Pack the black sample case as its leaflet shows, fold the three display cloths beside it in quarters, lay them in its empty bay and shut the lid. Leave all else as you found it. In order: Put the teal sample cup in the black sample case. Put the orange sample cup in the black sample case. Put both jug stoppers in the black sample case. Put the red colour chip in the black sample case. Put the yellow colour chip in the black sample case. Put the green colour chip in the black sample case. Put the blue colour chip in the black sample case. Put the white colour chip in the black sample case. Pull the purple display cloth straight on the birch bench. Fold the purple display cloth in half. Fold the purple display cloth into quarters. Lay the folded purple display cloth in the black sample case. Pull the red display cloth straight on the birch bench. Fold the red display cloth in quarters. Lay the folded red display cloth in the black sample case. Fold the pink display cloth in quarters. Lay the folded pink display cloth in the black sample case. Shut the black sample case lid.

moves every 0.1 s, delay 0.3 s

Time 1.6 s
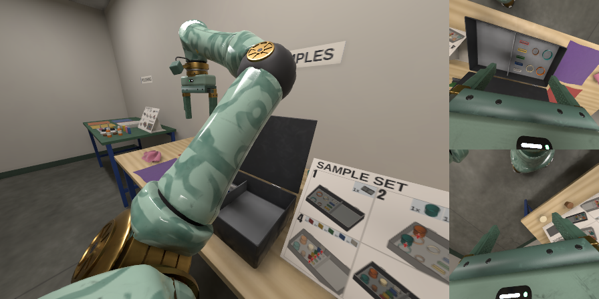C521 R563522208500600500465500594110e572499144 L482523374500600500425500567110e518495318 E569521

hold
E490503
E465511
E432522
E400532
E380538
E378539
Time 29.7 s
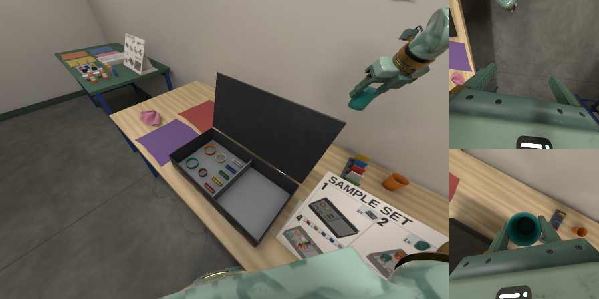C548 R616560367503590543600500494058e630530276 L348514257500600500423500437110e409494272 E488548

R464479493500495500500
R457486493499494500500
R452491494499493501500
R449494493500493501500
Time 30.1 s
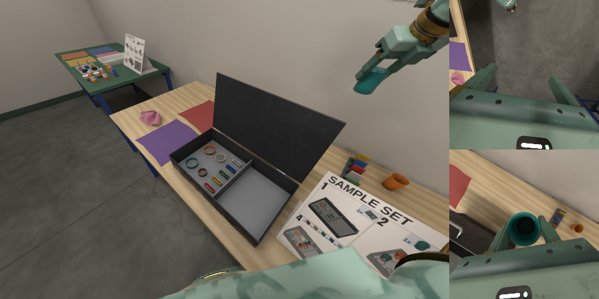C548 R605546363501590543600500499058e628525279 L348514257500600500423500437110e409494272 E488548

R449494493500493501500
R449494493500493500500e486486514
R449494493500494500500e484485515
R449494493500494501500e483487516
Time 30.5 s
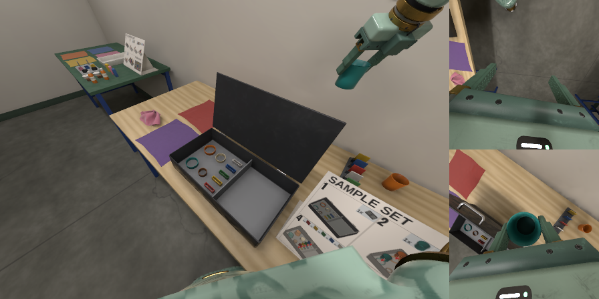C548 R585542361496591542600500509058e623521284 L348514257500600500423500437110e409494272 E488548

R449495493500493501500
R450498494500492500500
R451502495500492500500
R451506497500492501500
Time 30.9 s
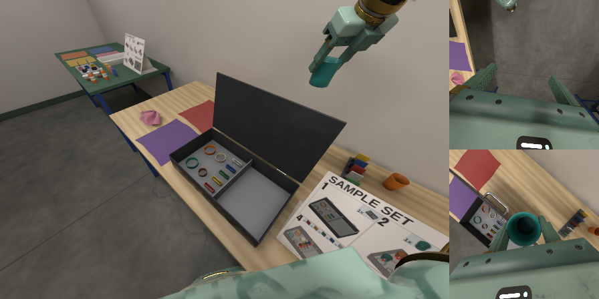C548 R563540358493591541598500518058e616515291 L348514257500600500423500437110e409494272 E488548

R452511498500492501500
R453516499501492501500
R454519500501492501500
R454521501500492501500
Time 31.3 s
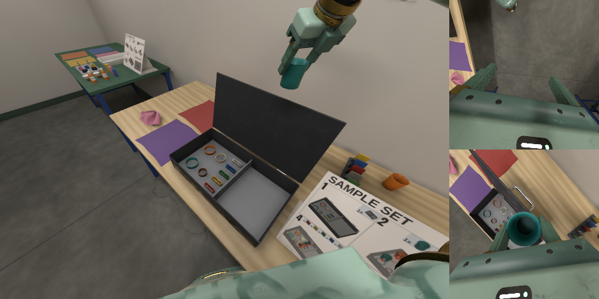C548 R541541356488591540596500529058e606512300 L348514257500600500423500437110e409494272 E488548

R454522502500491500500
R454523502500491500500
R455523502501492501500
R455523501501492501500
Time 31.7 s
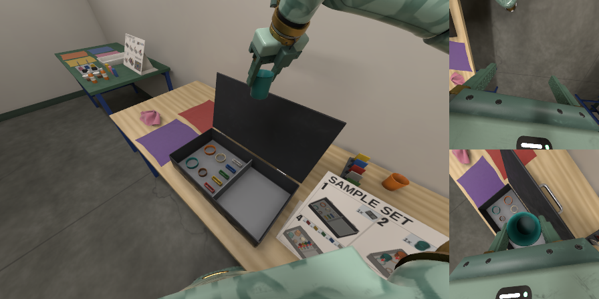C548 R521550356483591538592500540058e593515308 L348514257500600500423500437110e409494272 E488548

R455523501501491501500e466508513
R455523502501491500500
R456525502500492500500
R459527503500492501500
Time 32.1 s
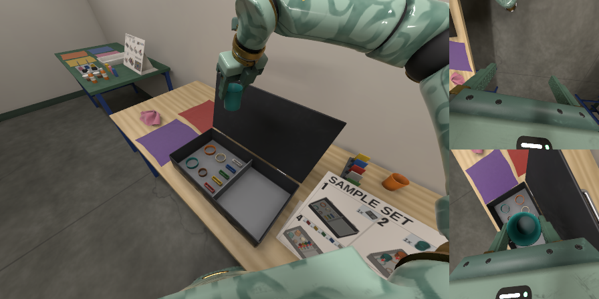C548 R501560357478591536586500551058e579518315 L348514257500600500423500437110e409494272 E488548

R462530503501492501500
R467533503501492501500
R470536503501493500500
R474540504501493500500
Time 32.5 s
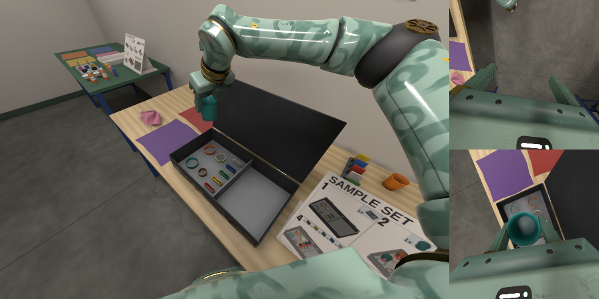C548 R483571358474591533579500562058e564525319 L348514257500600500423500437110e409494272 E488548

R478544504501493501500
R481545504501494501500
R482544504501495500500
R485543504501495500500
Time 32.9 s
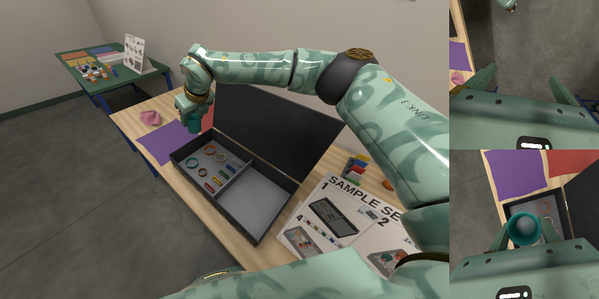C548 R470588359471591530572500570058e553536320 L348514257500600500423500437110e409494272 E488548

R488542504501496500500
R492540503501497500500
R495537503
R497533502
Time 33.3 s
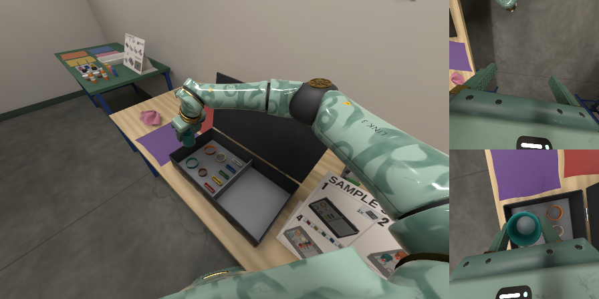C548 R462607361468591528566500575058e545547319 L348514257500600500423500437110e409494272 E488548

R499529502
R501523502
R501518501500499500500
R501512500
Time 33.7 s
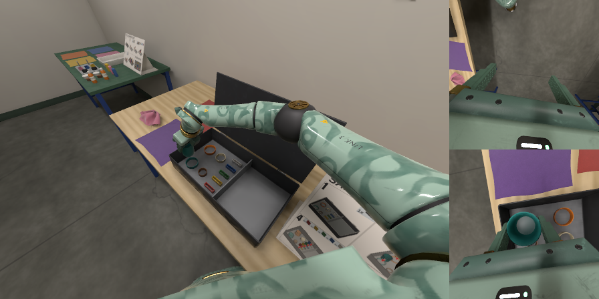C548 R459622362468591527565500576058e540557316 L348514257500600500423500437110e409493272 E488548

R501507500
hold
hold
hold
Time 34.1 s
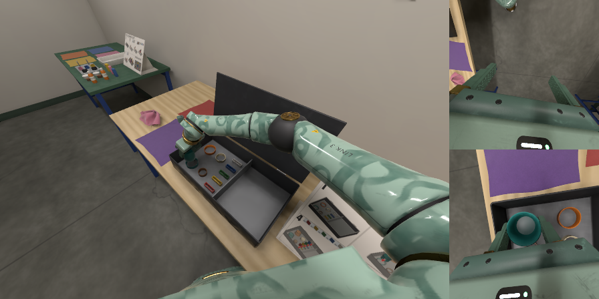C548 R459629362468591527564500577058e539560315 L348514257500600500423500437110e409493272 E488548

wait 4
R501500500
R501502500
R501505501
R500505501
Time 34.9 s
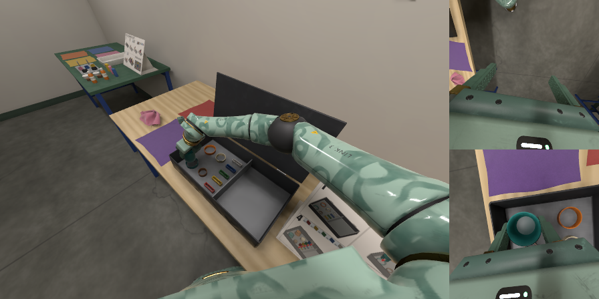C548 R459630362468591527564500577058e539560315 L348514257500600500423500437110e409494272 E488548

R500505500
R500505500
R501505500
R501505500
